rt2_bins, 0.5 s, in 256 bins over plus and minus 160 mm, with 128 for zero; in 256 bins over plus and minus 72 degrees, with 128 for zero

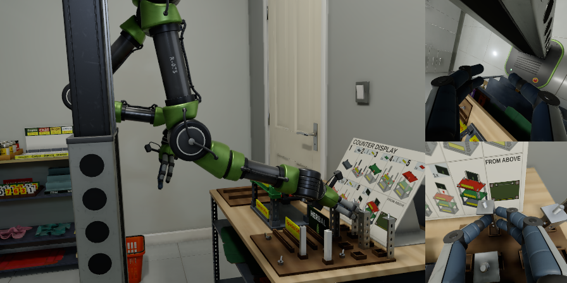R 630 -152 90, 84 0 -55, -1 -100 -1, 4, tips 0 -14 145, 12 7 147, -12 7 147. L 76 130 165, -21 -64 -74, -24 77 -59, 40, tips 0 29 146, 12 -28 146, -12 -28 147. Base. Camera 19 -1122 474, 18 97 -14, 98 -19 -3

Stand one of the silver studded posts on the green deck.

0 128 128 128 128 128 128 255 128 138 124 128 120 125 128 120 124 128 128 128 128 128 128 173 128 128 128 128 128 128 128 128 128 128 128 128
